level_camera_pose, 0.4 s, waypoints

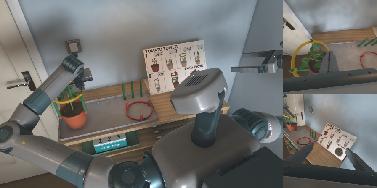R 453 538 877, -69 37 62, 64 -8 76, 128. L -345 642 863, -18 82 54, 95 0 31, 4. Base. Camera 881, -3 63 77, 100 5 0
R613635469431537562564492576128 L414660466482582554595500531004 B500500500

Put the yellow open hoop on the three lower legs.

L414661466482582554595500531000
